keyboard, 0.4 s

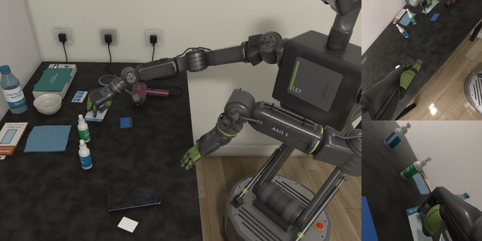R -338 789 1037, -43 90 1, -69 -33 -65, 0, tips 21 44 80, 18 48 124, 6 43 75, -10 40 67, -22 38 60. L 133 648 642, 34 94 -3, 91 -34 -22, 28, tips 55 -104 74, 27 -141 100, 4 -153 102, -17 -145 97, -40 -122 85. Camera 811, 2 61 79, 100 -3 0

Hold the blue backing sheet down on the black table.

R> a2 f6 w4 L> x1
